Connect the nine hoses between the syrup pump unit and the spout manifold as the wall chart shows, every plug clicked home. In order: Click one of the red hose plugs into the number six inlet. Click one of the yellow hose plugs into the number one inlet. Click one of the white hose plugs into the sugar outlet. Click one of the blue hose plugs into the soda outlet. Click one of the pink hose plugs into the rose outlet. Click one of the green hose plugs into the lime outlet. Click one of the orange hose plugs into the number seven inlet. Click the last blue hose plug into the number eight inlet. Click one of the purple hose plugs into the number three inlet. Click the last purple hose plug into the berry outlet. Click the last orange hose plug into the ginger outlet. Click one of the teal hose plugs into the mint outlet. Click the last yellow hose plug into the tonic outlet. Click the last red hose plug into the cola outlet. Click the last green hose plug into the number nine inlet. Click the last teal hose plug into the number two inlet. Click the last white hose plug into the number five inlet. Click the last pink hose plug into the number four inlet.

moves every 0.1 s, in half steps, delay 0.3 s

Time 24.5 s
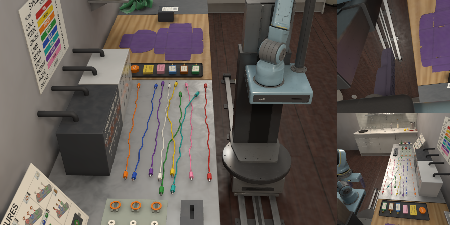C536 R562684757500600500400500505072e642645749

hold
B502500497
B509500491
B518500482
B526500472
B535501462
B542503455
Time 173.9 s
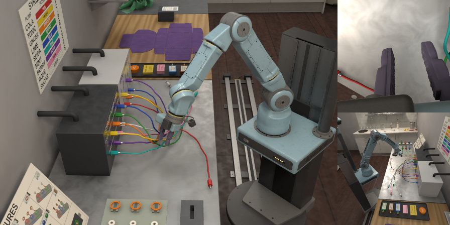C536 R495753545470591470428499569030e558654601

R573522479500464500500
R573520479500464500500
R573522479500462497500
R571524481499462498500
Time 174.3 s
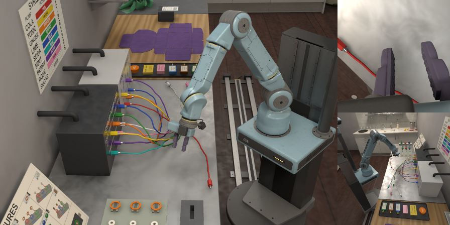C536 R511757541480591463412499547030e558654605

R571528478500462500500
R568530480500464500500
R562532482500466500500
R550536486500474500500
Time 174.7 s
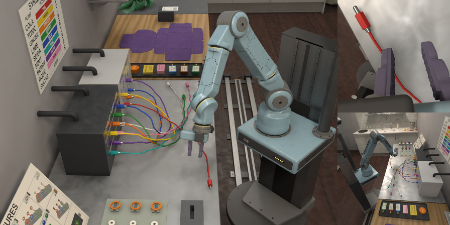C536 R526762536491591459402500520030e556655606

R534538489500486500500
R519530493
hold
hold
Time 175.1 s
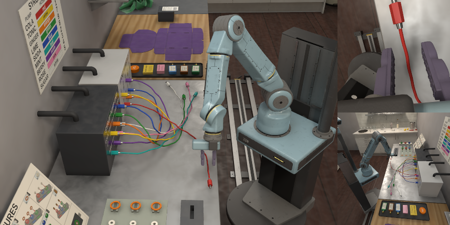C536 R537770533499591458400499501030e551658602

hold
R500500500
R500502497500500500492
R497510487502498499500
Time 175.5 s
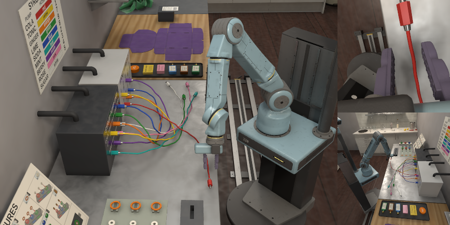C536 R538771532499591458400500501030e551659601

R492520473
R490528467500498500500
R491528469
R496528478
R498526484
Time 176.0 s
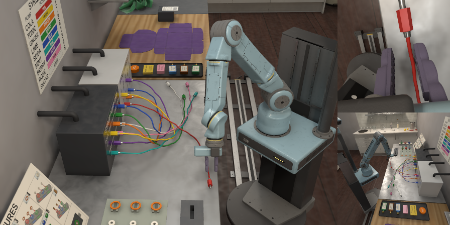C536 R537774529500591458400500500022e548662596

R499522488
R499518493
R500510497
hold
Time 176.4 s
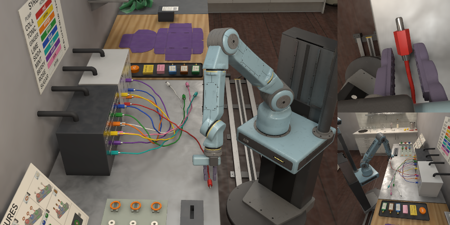C536 R536781524500591458400500499022e546666590

hold
R500502500500500500478
hold
hold
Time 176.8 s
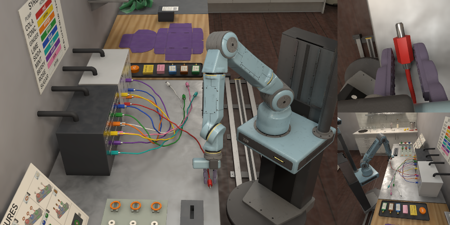C536 R536782523500591458400500499022e545667588

hold
hold
hold
hold
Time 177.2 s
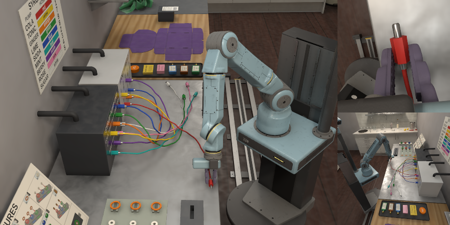C536 R536782523500591458400500499016e545667589

hold
R500478500502502499500
R497454500502506499500
R493438501500516500500
R486436501500526500500
R473438501500534500500
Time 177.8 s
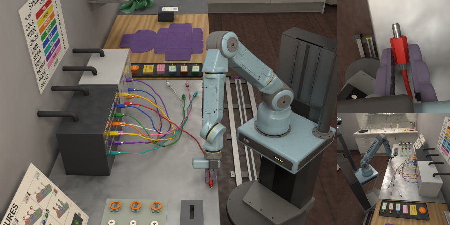C536 R536777523500591458400500501016e548664591

R460444503500536500500
R446454509500536500500
R439466512500536500500
R433476511500538500500
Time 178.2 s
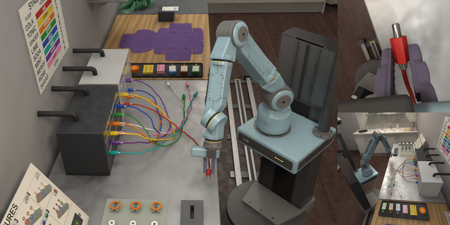C536 R532765524491591459402500521016e558656593

R432482510500538500500
R430484511500536500500
R429486512501536502500
R429486512501536502500
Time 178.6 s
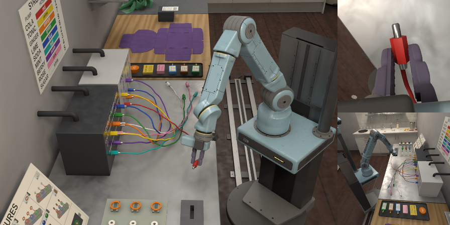C536 R518759526481591463412501547016e562654591

R429486512501536502500
R428486515500538500500
R430488514500538500500
R431486513498536501500
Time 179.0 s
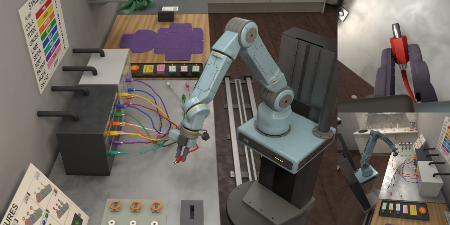C536 R503755529471591470428500569016e562656586

R429486512500536500500
R427486513501536502500
R429488512501536502500
R427488513500538500500
